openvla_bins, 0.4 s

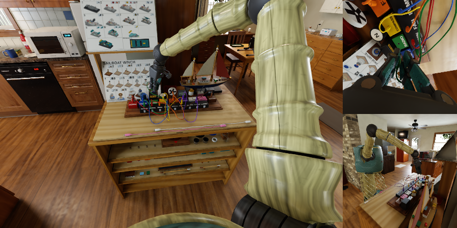R -110 -174 894, -25 61 75, -60 51 -61, 11. Base. Head -29 39. Camera 620, 0 -77 -64

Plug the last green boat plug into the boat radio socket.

125 134 141 130 127 131 1 128 128 128 128 128
